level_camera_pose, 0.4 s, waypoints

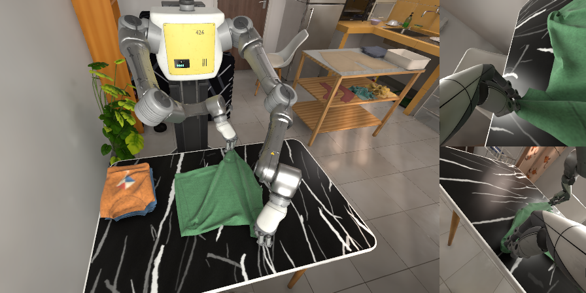R 77 711 770, 0 100 0, 55 0 -84, 0, tips 20 56 132, 28 58 137, 6 42 130, -11 52 132. L 181 702 313, 15 98 -13, 65 0 76, 0, tips 17 -41 135, 26 -56 136, 7 -55 137, -11 -51 132. Base. Camera 1461, 3 67 74, 100 -4 0
R519678443500600500555500416000t500500500i500500500m500500500r500500500 L545676328515598487565500576000t500500500i500500500m500500500r500500500 B500500500

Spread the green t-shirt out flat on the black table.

Rt504534478i490470485m499497498 L546677326516598487563501578000t507453472i492528485m498516490
